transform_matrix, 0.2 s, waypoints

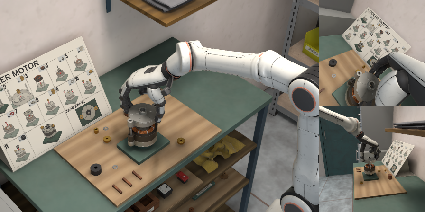R 647 -11 170, 2 1 -100, 98 20 2, 85, tips 22 13 177, 33 120 178, 9 119 178, -14 60 80, -31 59 72. Camera -165 944 1325, 46 -59 -67, -78 -63 2
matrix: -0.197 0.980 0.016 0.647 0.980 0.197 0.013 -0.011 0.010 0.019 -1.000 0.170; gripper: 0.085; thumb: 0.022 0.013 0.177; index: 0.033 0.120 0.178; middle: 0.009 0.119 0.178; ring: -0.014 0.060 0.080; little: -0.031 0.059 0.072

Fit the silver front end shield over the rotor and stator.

matrix: -0.197 0.980 0.017 0.646 0.980 0.197 0.013 -0.012 0.009 0.019 -1.000 0.165; gripper: 0.071; thumb: 0.023 0.028 0.176; index: 0.033 0.112 0.178; middle: 0.009 0.111 0.177; little: -0.030 0.059 0.072
